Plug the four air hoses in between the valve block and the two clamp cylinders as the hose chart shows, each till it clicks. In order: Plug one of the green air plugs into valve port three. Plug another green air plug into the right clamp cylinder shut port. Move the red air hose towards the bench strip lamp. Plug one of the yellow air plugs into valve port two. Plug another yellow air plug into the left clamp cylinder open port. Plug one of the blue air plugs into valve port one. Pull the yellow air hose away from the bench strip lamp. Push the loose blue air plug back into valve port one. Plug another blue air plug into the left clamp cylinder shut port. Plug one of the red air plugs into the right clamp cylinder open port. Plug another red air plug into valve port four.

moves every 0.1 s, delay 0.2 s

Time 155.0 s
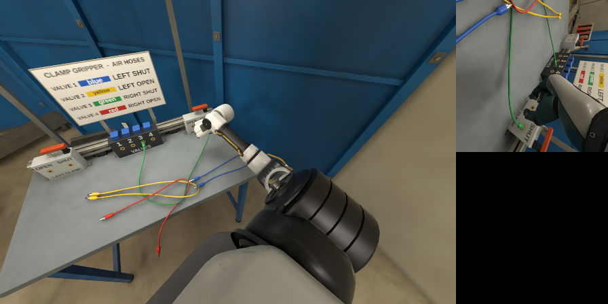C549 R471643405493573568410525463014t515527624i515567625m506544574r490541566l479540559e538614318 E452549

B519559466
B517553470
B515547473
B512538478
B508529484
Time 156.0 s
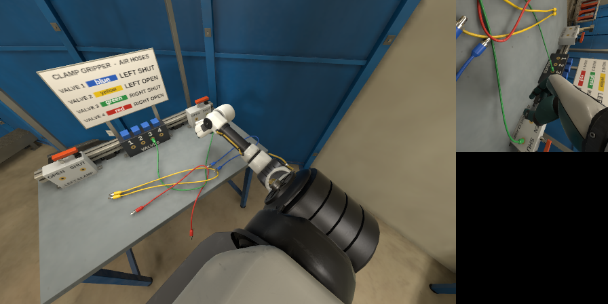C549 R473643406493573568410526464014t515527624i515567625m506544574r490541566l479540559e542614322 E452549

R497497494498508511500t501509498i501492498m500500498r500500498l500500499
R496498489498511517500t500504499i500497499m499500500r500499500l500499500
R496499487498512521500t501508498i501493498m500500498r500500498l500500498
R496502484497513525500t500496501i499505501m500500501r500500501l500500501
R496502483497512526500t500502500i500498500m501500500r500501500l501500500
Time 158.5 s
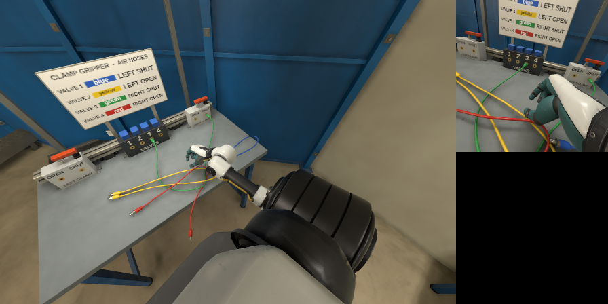C549 R456653366444583494447470579010t515529624i515565625m507543574r490541566l479539560e551628292 E452549

R495502491489500496500
hold
hold
R500499499
hold
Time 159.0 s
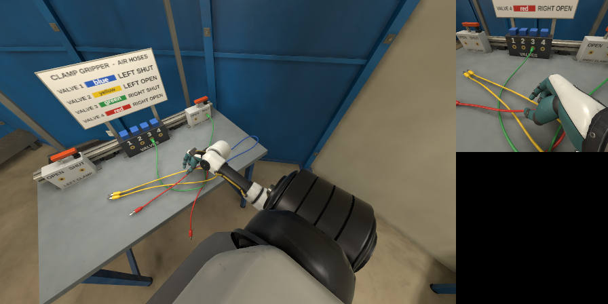C549 R453656358450581468447500585010t515529624i515565625m507543574r490541566l479539560e545629294 E452549

R499505498
R499514496501501500500
R499521495
R499522495
R499519497
R499516498
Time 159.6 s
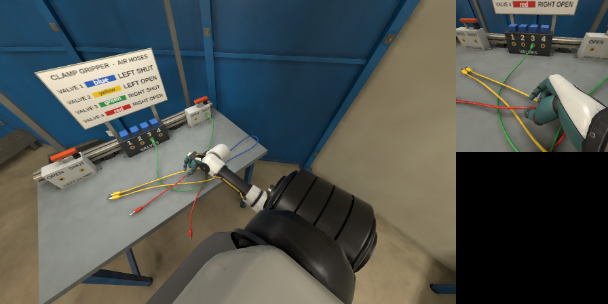C549 R452660357450581469448500585010t515529624i515565625m507543574r490541566l479539560e544630292 E452549

R499510499
R500505499
hold
R500499499
Rt500505500i500495500
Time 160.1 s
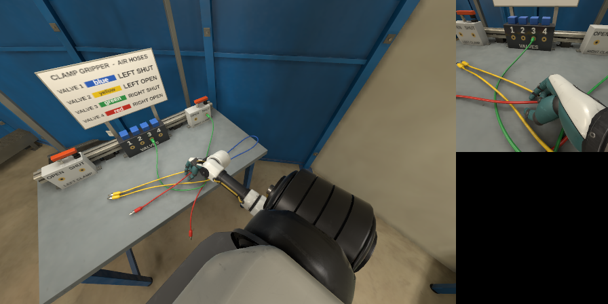C549 R452668356450581469448500585010t515529624i515565625m507543574r490541566l479539560e543631289 E452549

hold
Rt500505500i501495500
Rt500504500i501495500
Rt500504500i501495500
Rt500504500i500495500
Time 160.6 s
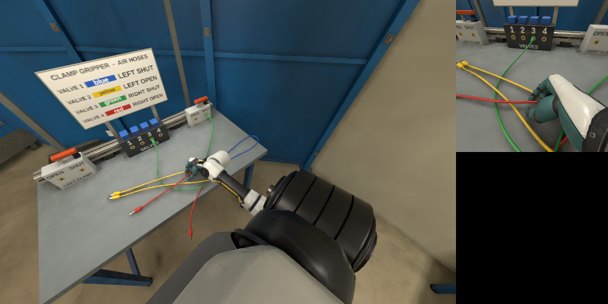C549 R452668356450581469448500585004t515533624i516560625m507543574r490541566l479539560e543631289 E452549

Rt500504500i500495500
Rt500504500i500495500
Rt500504500i501494499
Rt500505500i501493498
Rt500507500i501496499
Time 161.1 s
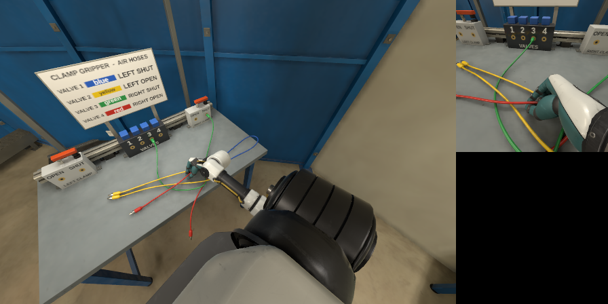C549 R452668356450581469448500585000t515538625i516554626m506543574r490541566l479539560e543631289 E452549

Rt500508497i501491497
Rt502518493i504480493m500500497r500500498l500500498
Rt503528487i506470486r500500497
R500496500500501500500t503530485i506469484m500500497l501500497
R502490502500503500500t503529486m500500497r500500497
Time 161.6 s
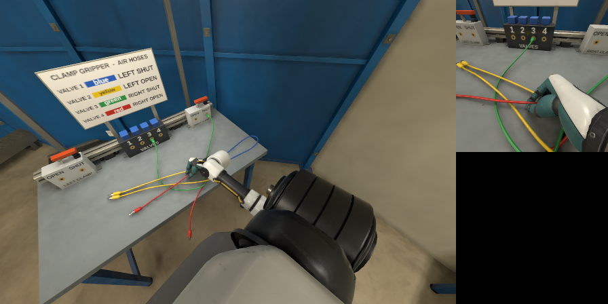C549 R452668356450581469448500585000t515539625i516554626m506543574r490541566l479539559e543631289 E452549

R505487504500505500500m500500497r500500497l501501497
R507487506500507500500m500500497
R511489509500509500500m500500497r500500497l500500498
R515491514501512500500m500500497l500500498
R519492517501514500500m500500497r500501497l500500498
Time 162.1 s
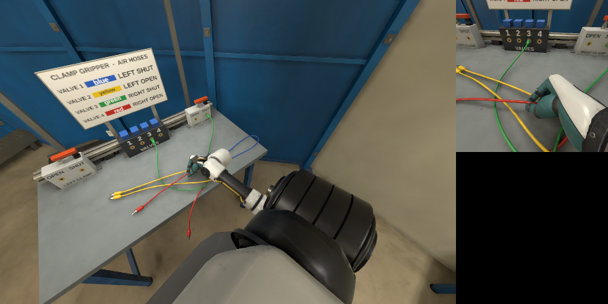C549 R454664358448581472453500588000t515540625i517551626m507543569r490540561l479540555e545630290 E452549

R520491518500515500500m500500497l500501498
R519488517500516500500r500501498
R518484515500516500500m500501498r499501498l500501499
R516481512500515500500l500501499
R514478510500514500500m500501499r499501499
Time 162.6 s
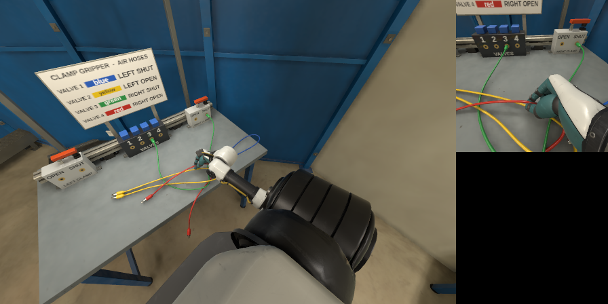C549 R462660366444581483471500596000t515540625i517551626m507544564r490541558l479540552e552628291 E452549

R511483507500511500500r500501499
hold
R501497501
hold
hold
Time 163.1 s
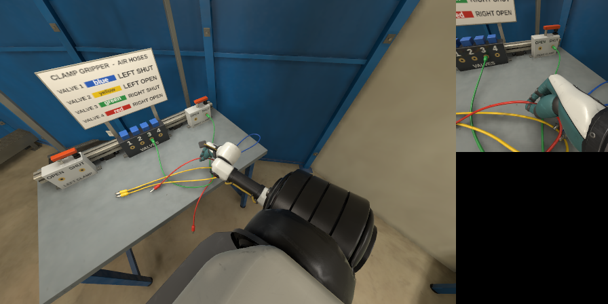C549 R469652372441581497494500600000t515540625i517551626m507545563r490543556l478542551e556626292 E452549

hold
hold
R498499499
hold
hold
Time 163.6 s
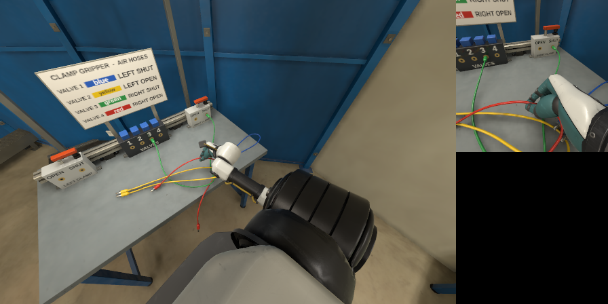C549 R469652372441581497494500600000t515540625i517551626m507545563r490543556l478542551e556626292 E452549

hold
hold
hold
hold
hold
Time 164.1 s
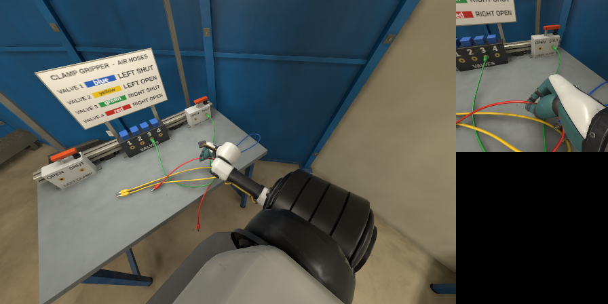C549 R469653372441581497494500600000t515540625i517551626m507545563r490543556l478542551e556626292 E452549

hold
hold
hold
hold
R499485501500501500500
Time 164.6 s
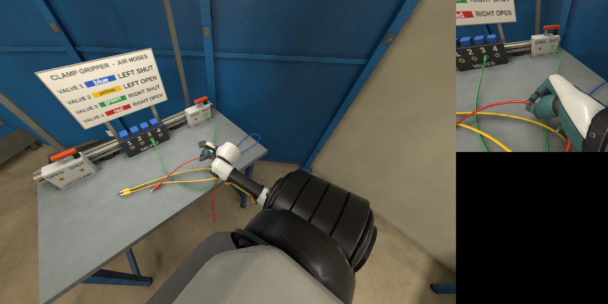C549 R469653372441581497494500600000t515540625i517551626m507545563r490543556l478542551e556626292 E452549

R499471501500502501500
R499462502500502502500
R499462502500502502500
R499461503500501502500
R498461502500501502500
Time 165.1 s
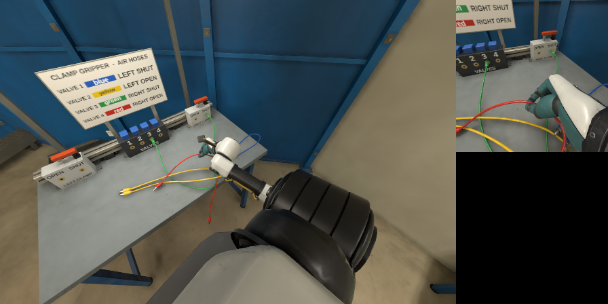C549 R469644372440580498496500600000t515540625i517551626m507545563r490543556l478542551e558624295 E452549

R498462502500501502500
R498461502500502502500
R497461502500502502500
R496462502500502502500
R495462502
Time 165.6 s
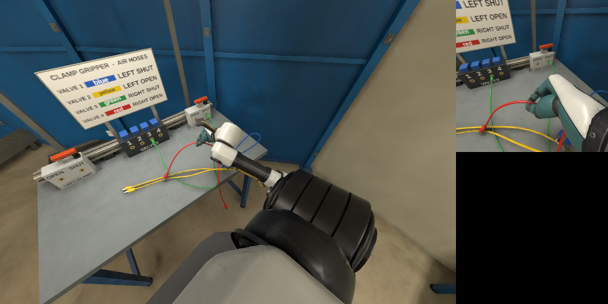C549 R468626374437578499498499600000t515540625i517551626m507545563r490543556l478542551e563617306 E452549

R494462503500501502500
R493461503500502502500
R492461503500502503500
R491460503
R491460503500501502500
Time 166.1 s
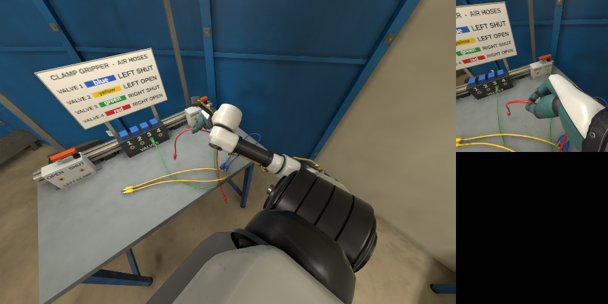C549 R467608375435576501501499600000t515540625i517551626m507545563r490543556l478542551e562609316 E452549

R491460503500502502500
R490461503500502503500
R489461503500502503500
R489460503500502503500
R488460503501502503500
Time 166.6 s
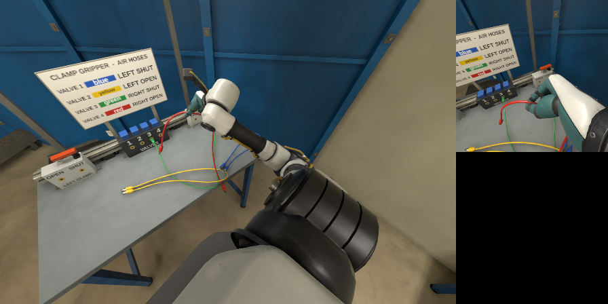C549 R463589377432573503504500600000t515540625i517551626m507545563r490543556l478542551e552607324 E452549

R488461503501502503500
R487462503500502503500
R487461504500502503500
R486461503501503503500
R487462503501503504500
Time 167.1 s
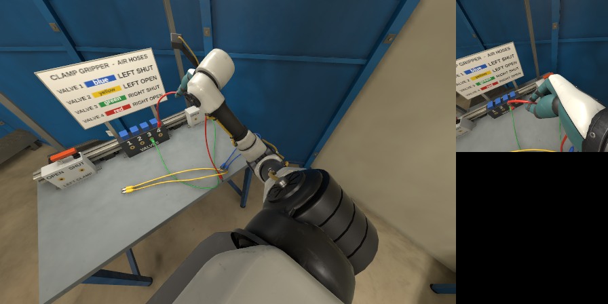C549 R458571379428569505507500600000t515540625i517551626m507545563r490543556l478542551e529606330 E452549

R487464503501503504500
R489467503501502503500
R492478501
R497489499500501501500
hold
